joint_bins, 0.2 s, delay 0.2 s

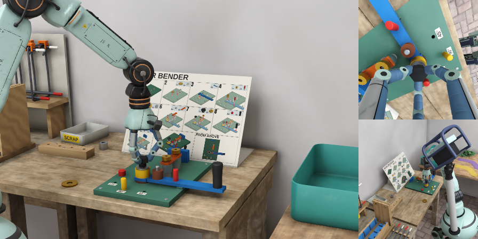R joints 39 12 112 9 48 -165, 320 -271 71, 0 -1 -100, -50 86 0, 25, tips 0 -20 146, 18 11 145, -18 10 146. Torso joints 164. Base. Camera -929 -970 570, 88 41 -26, 42 -91 -2

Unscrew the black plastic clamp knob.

128 128 128 128 128 128 56 128 121 130 134 133 130 121 132 130 128 128 128 128
